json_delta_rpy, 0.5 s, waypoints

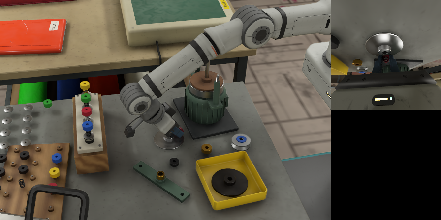R 661 112 24, -56 -20 -80, 34 -94 0, 19. Base. Camera 920 1184 1020, -16 -75 -64, -98 21 0

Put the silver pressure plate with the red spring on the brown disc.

{"arm": {"position": {"x": -0.2, "y": -0.1, "z": 24.7}, "rotation": {"roll": 1.5, "pitch": -3.1, "yaw": -4.3}, "grip": 0.00}}
